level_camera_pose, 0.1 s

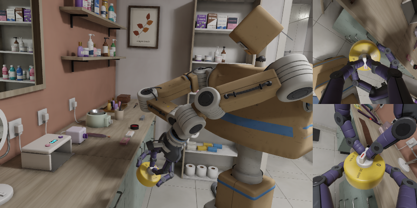R -5 400 738, -62 45 -64, -77 -53 36, 75, tips 0 -47 146, 0 45 146. L 11 364 716, -38 83 42, -42 -56 72, 2, tips 0 10 146, 0 -9 146. Camera 524, 1 21 98, 100 -5 0
R499600435438545436423447536075t500500500i500500500 L503591429462583542458444572002t500500500i500500500

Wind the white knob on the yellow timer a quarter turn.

R499600435438545436423447537060t500527496i500464492 L503590428462583542458444572006t500503499i500497500
